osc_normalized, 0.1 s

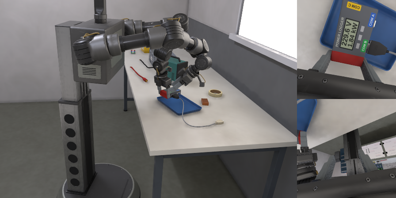R 448 -9 1013, -69 8 -72, -3 -100 -8, 60. L 385 198 881, 14 17 -97, 75 -66 -1, 70. Base. Camera 522 -1374 1538, -14 90 -40, 99 17 4

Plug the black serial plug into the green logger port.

[0.000, 0.000, 0.000, 0.000, 0.000, 0.000, -0.09, 0.059, 0.019, -0.020, 0.004, -0.001, -0.062, -0.10, 0.000, 0.000, 0.000]
